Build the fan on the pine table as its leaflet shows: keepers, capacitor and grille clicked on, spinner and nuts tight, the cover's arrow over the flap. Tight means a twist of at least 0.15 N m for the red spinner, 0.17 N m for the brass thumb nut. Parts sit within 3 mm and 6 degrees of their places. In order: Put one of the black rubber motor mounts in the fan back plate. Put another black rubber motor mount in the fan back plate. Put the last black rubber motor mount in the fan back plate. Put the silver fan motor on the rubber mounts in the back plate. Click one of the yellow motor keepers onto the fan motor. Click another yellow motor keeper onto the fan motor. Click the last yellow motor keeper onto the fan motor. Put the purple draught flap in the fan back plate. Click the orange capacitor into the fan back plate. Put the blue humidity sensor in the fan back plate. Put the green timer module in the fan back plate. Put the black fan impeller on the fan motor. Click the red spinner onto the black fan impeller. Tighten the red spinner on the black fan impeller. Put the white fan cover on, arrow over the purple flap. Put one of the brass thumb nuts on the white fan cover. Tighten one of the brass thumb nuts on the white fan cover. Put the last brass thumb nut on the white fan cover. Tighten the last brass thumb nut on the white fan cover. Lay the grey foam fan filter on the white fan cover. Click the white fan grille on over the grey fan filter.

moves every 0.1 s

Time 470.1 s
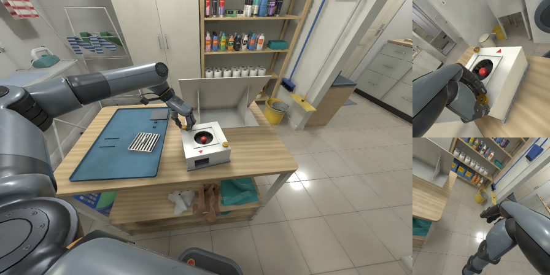C546 R623537282500600500525500597096t517487622i529606623m506607625r482607621e628560209 L476603366501600500405501531019t516472623i525436624m506437623r486457556e403542305 E515545

L501497498500489501500t499501500i500498500m500498500
L500498498499471501500t500500499i500497500m500497500
L500499499500459501500t500502499i500496500m500496500
L500500499500456501500i500498500
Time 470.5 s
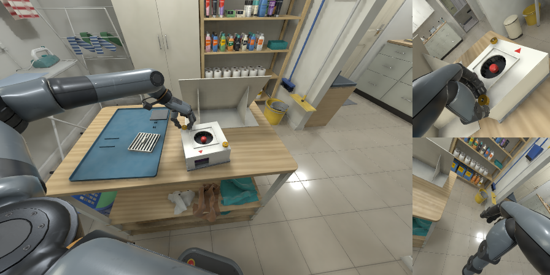C546 R623537282500600500525500597096t517487622i529606623m506607625r482607621e628560210 L476602366499600500401499485024t515474622i525432624m506433623r486457556e397539299 E515545

L500500499500458500500i500499500m500499500e486485478
R500500501 L500500500500460500500t501502500i500499500m500499500r500502504
R500500501 L500500500501461500500t501501501m500499501r500501505
L501501500501462499500t501501501m500498501r500501505
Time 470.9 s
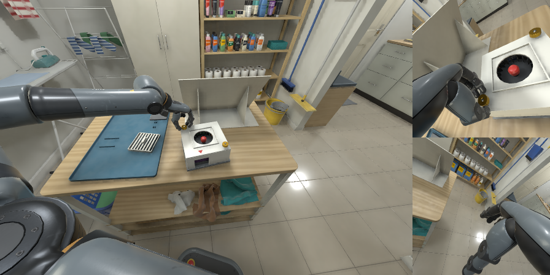C546 R623537283500600500525500597096t517487622i529606623m506607625r482607621e628560210 L476602366499600499427499432028t516476623i526431624m506432624r487458560e392534292 E515545

L501501500501460499500t501501501i500499500r500501506
L500500501501458500500
L500500501500457500500r500501504
L501500501500454500500
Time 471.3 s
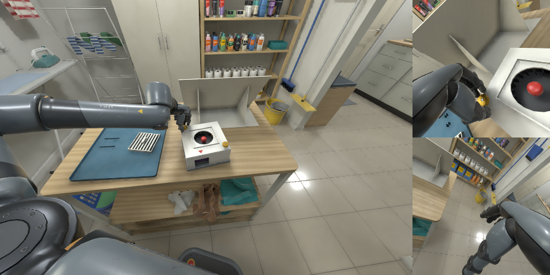C546 R623537283500600500525500597096t517487622i529606623m506607625r482607621e628560210 L476602366501600499482499402029t517476623i526431624m506431624r487459565e393537294 E515545

R500500500 L501501501500452501500r500501502e522506528
L500501501500452501500t500498500m500501500
L500500501500452501500t500495500i500503500m500504500r500500501
L500501501500453501500
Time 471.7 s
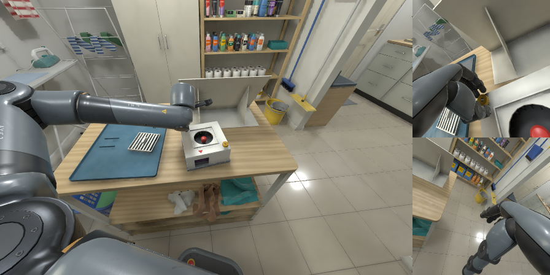C546 R623537282500600500525500597096t517487622i529606623m506607625r482607621e628560210 L477602366501600500544499410027t517475623i526431624m506432624r487460567e404540306 E515545

L500501501500461502500t500496500i500503500m500505500
L499501500500472502500t500496500i500503500m500505500
L499501500500485501500t501501500i500503500e512501508
Li500504500m500499500
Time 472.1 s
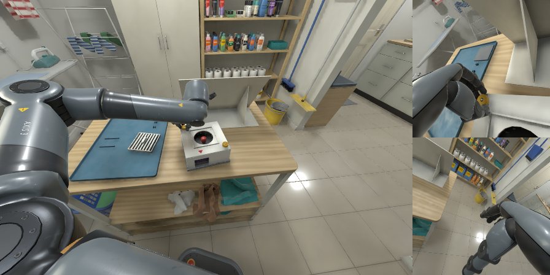C546 R623537283500600500525500597096t517487622i529606623m506607625r482607621e628560210 L476602367500600501578500437020t515473624i525436624m506437625r487460567e413542313 E515545

R500500500 L500501500499499501500t502496499i500499500m500502499
Lt503484496i500504499m500506498r500500498
Lt504473491i499510497m500512495r500500497
L500501501500505500500t505469488i499514495m500515493
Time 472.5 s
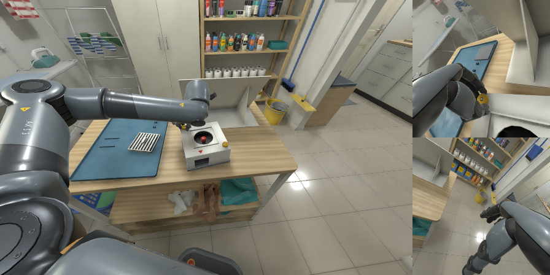C546 R623537282500600500525500597096t517487622i529606623m506607625r482607621e628560210 L476603366500600500578500438017t515470623i525436624m506437624r487460565e413542313 E515545

L500500501500513500500t504471489r500500497
L500500501500527500500t504473490m500514494r500500497
L500500501500540499500t504474490i499512496r500500497
L500500501500546499500t505475491i499510497m500512495r500500497e466492471
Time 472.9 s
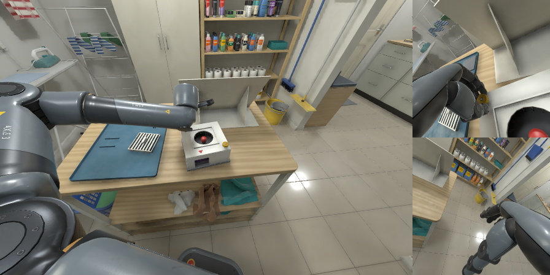C546 R623537282500600500525500597096t517487622i529606623m506607625r482607621e628560210 L477603366500600499542499409016t514470623i525437624m506438624r487460561e405541308 E515545

L500500500501548500500t505477492i499509497m500511495r500500497
L500500500501548500500t505478493m500510496
L501500500500548500500t504479493i499508497r500499497
L501500500500547500500t503480494
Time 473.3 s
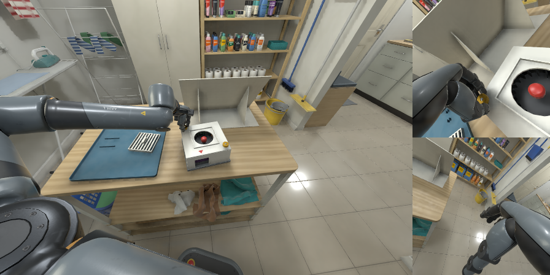C546 R623537282500600500525500597096t517487622i529606623m506607625r482607621e628560210 L477603366499600499471499404016t515470623i525437624m506438624r487459558e394538295 E515545

L501500500500545499500i499508498m500509497e491491485
L501499499500542499500m500509496r500499499
L501500499501539500500
L501500500501537500500
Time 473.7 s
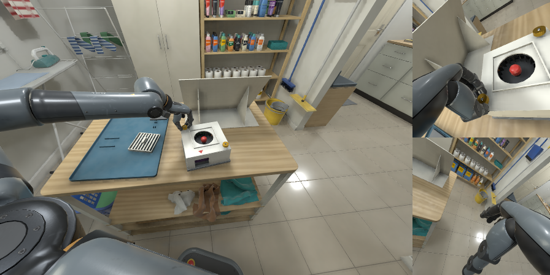C546 R623537282500600500525500597096t517487622i529606623m506607625r482607621e628560210 L476603366499600500425500434016t515470623i525436624m506438624r487458557e392535291 E515545

L500500499500537500500t502482494r500499500
L500500499499538500500t502483495i499507498m500508497
L501499499499541500500
L501499498500545500500t502484495
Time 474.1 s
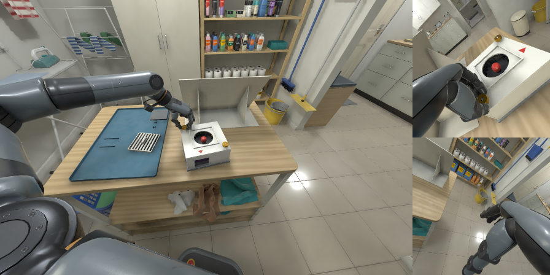C546 R623537282500600500525500597096t517487622i529606623m506607625r482607621e628560210 L476603366500600500400500494017t515470623i525436624m506438624r486457557e396537297 E515545

L500499498500542500500t501491498i500504499m500504499
L500499498499532500500t500499500i500499500m500501500
R500500499 Lt500501500m500499500
L500498498500498501500t500501499i500498500m500498499
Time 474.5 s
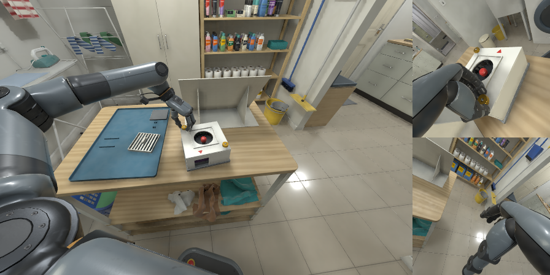C546 R623537282500600500525500597096t517487622i529606623m506607625r482607621e628560209 L476602366500600500404500529020t515473624i525435624m506437625r486457557e402542305 E515545

L499497499500480501500t500501499i500497500m500497499
L499499499500464501500t500501499i500497500
L500500499500457500500t501504500i500496500m500495500r500502504
L500500500500457500500t501503500r500501505
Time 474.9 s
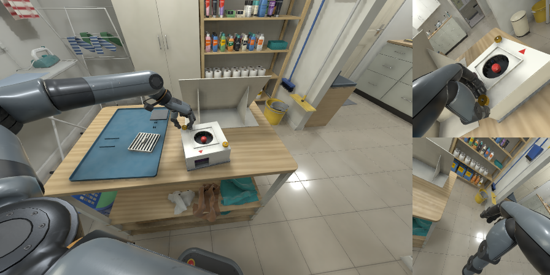C546 R623537283500600500525500597096t517487622i529606623m506607625r482607621e628560210 L476602366499600500401499485025t515474623i525432624m506434624r486457557e396538297 E515545

L500501500500459500500r500501505
R501500500 L501501500501461500500t501500500r500501505
L502500500501462500500r500501505
L502499500501461499500r500501504
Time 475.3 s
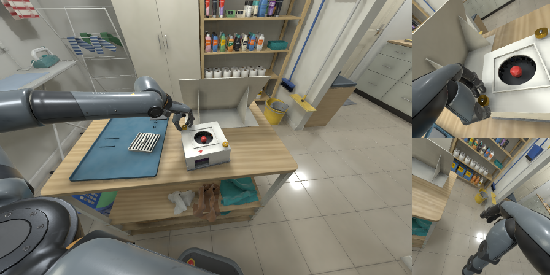C546 R623537282500600500525500597096t517487622i529606623m506607625r482607621e628560210 L476602366499600499432499427029t516476623i526430624m506431624r487459565e392536291 E515545

L500500500501459500500
L500501501501457500500e505504509
L501500501501455500500
L501500501500453500500
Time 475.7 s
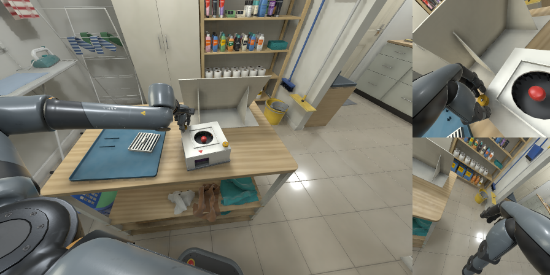C546 R623537282500600500525500597096t517487622i529606623m506607625r482607621e628560210 L477602366501600499491500400029t516476623i526430624m506430624r487460566e394538295 E515545

L500500501500452500500
L499500502500452501500t500497500i500503500m500504500e529507531
L499501501500452501500i500504500
L500501500500456502500t500497500m500504500
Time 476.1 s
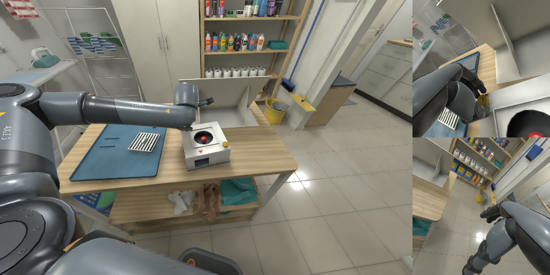C546 R623537282500600500525500597096t517487622i529606623m506607625r482607621e628560210 L477602366501600500559499419024t517474623i525433624m506434624r487460566e405541307 E515545

L500501500499467502500t500497500i500504500m500504500
L499501500499479501500i500504500m500504500
L500501500500490501500t501502500i500502500m500501500
Lt502493499i500502499m500503499r500500499
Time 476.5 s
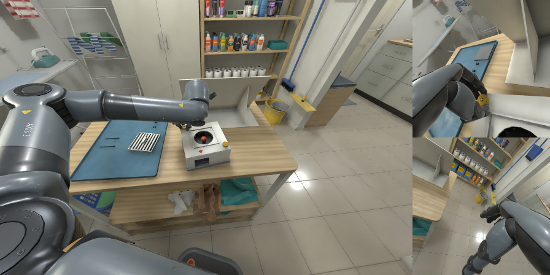C546 R623537282500600500525500597096t517487622i529606623m506607625r482607621e628560210 L476602366500600500578500438020t515472623i525436624m506436624r487460566e413544313 E515545

Lt504481494i499507497m500507496r500500497
Lt505471489i499512495m500512494
L500500501500502500500t504478493i499510497m500509496r500500497
L499499501500509500500i499510497m500510496r500500497e495495496
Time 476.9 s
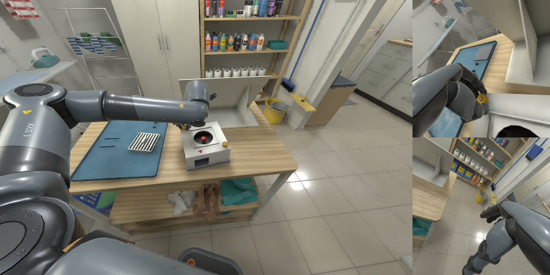C546 R623537282500600500525500597096t517487622i529606623m506607625r482607621e628560210 L477603366500600500577500437015t516469622i525437623m506437623r487460563e413544313 E515545

L499499501500519500500t504477492i499512497m500511496
L500500501500533500500t504474490i499513496m500512495r500500497
L500500501500544500500r500500497
L500500500500548500500t503475491i499512496e468489470
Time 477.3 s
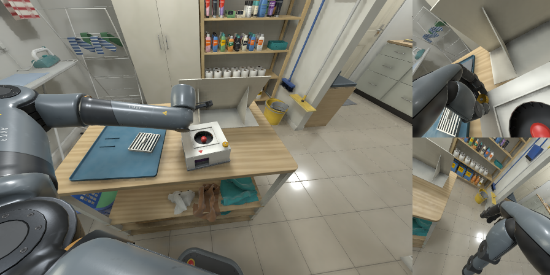C546 R623537282500600500525500597096t517487622i529606623m506607625r482607621e628560210 L477603366500600499533500406015t516469623i525438624m506438623r487460559e404542306 E515545

L500500500501548500500t503477491i499511496m500510495r500499498
L500499500500548500500t503478492i499510497m500510496r500499498
L500499500500548500500t503479493i499509497m500509497
L500500500500547499500t503480493r500499499
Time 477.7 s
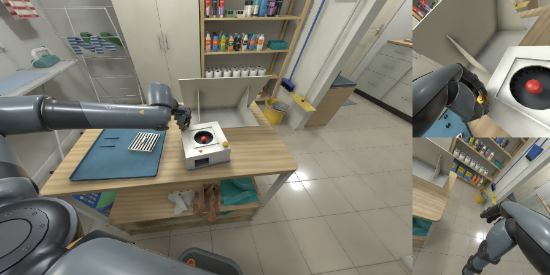C546 R623536282500600500525500597096t517487622i529606623m506607625r482607621e628560210 L477603366499600499463499407015t515469623i525437624m506437624r487459557e393537294 E515545

L500499500500544499500t503481493i499509497
L500499500500540499500t503482494i499508497m500509496r500499499
L500500500500538499500
L500500500501537500500m500508496
